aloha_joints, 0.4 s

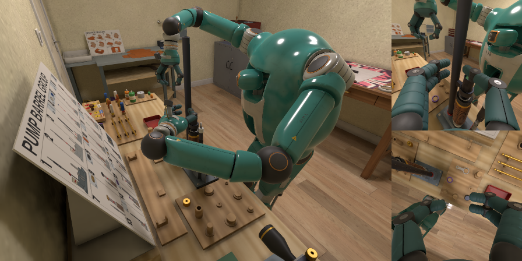R joints 107 72 -82 112 -74 68 -68, 456 -138 292, 15 27 -95, 65 -75 -11, 39, tips 0 -28 129, 12 29 130, -12 29 130. L joints 55 41 -29 73 -39 95 -167, 433 85 280, -49 -87 -6, -87 49 6, 23, tips 0 19 144, 12 -20 146, -12 -21 146. Torso joints 475. Base. Camera 542 733 617, -19 -82 -54, -97 23 -1
[0.967, 0.709, -0.500, 1.281, -0.684, 1.651, -2.914, 0.18, 0.000, 0.019, 0.144, 0.012, -0.020, 0.146, -0.012, -0.021, 0.146, 1.864, 1.253, -1.434, 1.961, -1.285, 1.190, -1.179, 0.31, 0.000, -0.028, 0.129, 0.012, 0.029, 0.130, -0.012, 0.029, 0.130, 0.475, 0.000, 0.000, 0.000]

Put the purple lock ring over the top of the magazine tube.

[0.954, 0.938, -0.520, 1.451, -0.733, 1.561, -2.634, 0.22, 0.000, 0.023, 0.145, 0.012, -0.022, 0.146, -0.012, -0.023, 0.146, 1.774, 1.052, -1.532, 1.915, -1.446, 1.118, -1.292, 0.31, 0.000, -0.029, 0.129, 0.012, 0.028, 0.131, -0.012, 0.027, 0.130, 0.476, 0.000, 0.000, 0.000]
